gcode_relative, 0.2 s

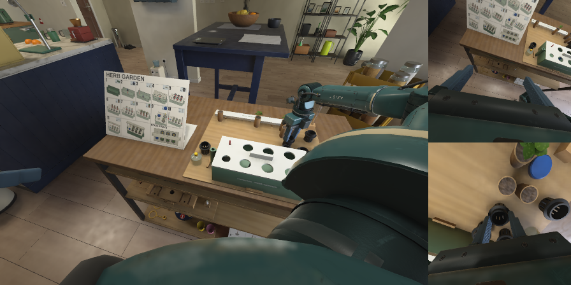R 336 -625 65, 0 1 -100, -19 -98 0, 37. L 429 149 319, 50 -51 -70, -71 -71 1, 110. Base. Head -35 44. Camera 97 -48 532, 59 -42 -69, -58 -82 0

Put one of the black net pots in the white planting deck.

T1 G91 G1 X1.1 Y6.1 Z24.3 A0.0 B0.0 C0.0 S31.7
